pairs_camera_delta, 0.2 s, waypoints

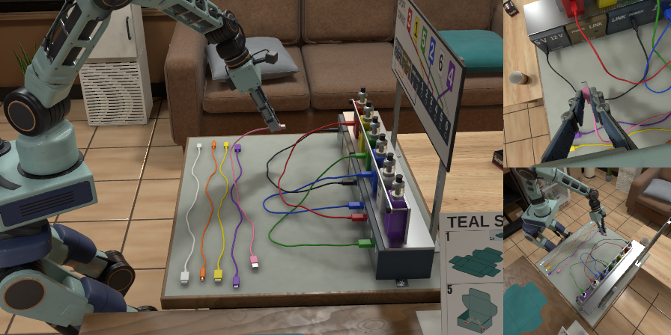R 53 -119 1578, 45 76 47, 2 52 -85, 14. Base. Camera 1623, -3 -85 -52

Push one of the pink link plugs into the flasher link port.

position x=+19 y=+33 z=-48 rotation rx=+0.0 ry=-0.2 rz=-0.1 grip=-14
